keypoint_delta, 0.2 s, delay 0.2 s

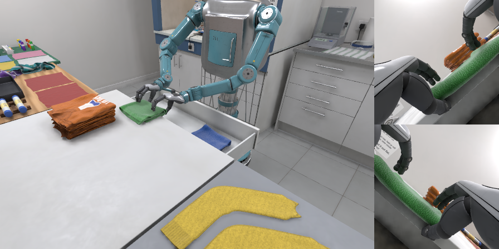R -242 527 1047, -43 67 -61, -39 -75 -54, 52, tips 15 13 125, 21 80 126, 4 79 126. L -147 526 946, -63 66 -40, 56 75 35, 49, tips 16 -16 124, 21 -79 125, 4 -79 125. Base. Camera 1364, 0 54 84, 100 0 0

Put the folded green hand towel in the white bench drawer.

R500493499498494499507518512t500505500i500491500m500490500 L500494501499495498510516506t500496500i500508500m500508500
